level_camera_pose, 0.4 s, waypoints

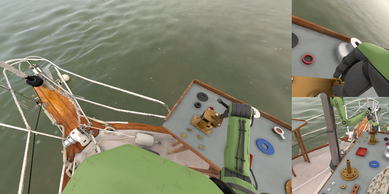R 499 586 240, 0 100 0, 91 0 42, 11, tips 15 31 124, 24 57 125, 6 57 126, -10 40 66. Base. Camera 772, 0 83 55, 100 0 0
R625646310500600500591500542011t500500500i500500500m500500500r500500500 B500500500

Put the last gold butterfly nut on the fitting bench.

R624645310500600500591500541000t500506498i499494499m500498499r500500497
